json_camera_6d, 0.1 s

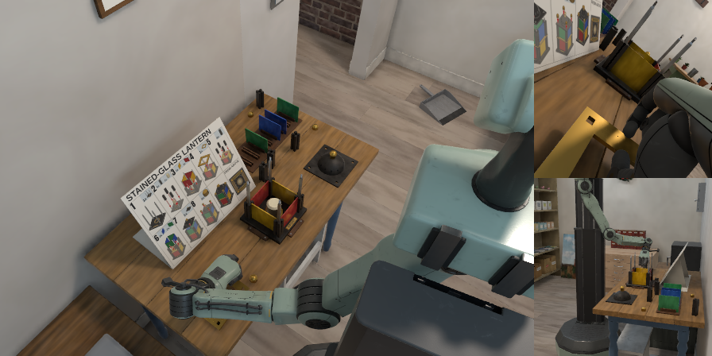R -121 309 1348, 16 44 88, 56 -77 29, 9, tips 23 37 129, 23 76 130, 8 54 76, -14 51 67. Base. Camera 1285, 1 -61 -79
{"arm": {"position": [-0.121, 0.309, 1.348], "rotation": [-0.811, -0.453, 0.370, 0.563, -0.774, 0.288], "gripper": 0.009, "thumb": [0.023, 0.037, 0.129], "index": [0.023, 0.076, 0.130], "middle": [0.008, 0.054, 0.076], "ring": [-0.014, 0.051, 0.067]}, "base": [0.000, 0.000, 0.000]}

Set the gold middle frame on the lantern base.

{"arm": {"position": [-0.095, 0.307, 1.349], "rotation": [-0.811, -0.452, 0.371, 0.563, -0.775, 0.287], "gripper": 0.000, "thumb": [0.023, 0.052, 0.122], "index": [0.026, 0.063, 0.124], "middle": [0.008, 0.054, 0.076], "ring": [-0.013, 0.051, 0.068]}, "base": [0.000, 0.000, 0.000]}
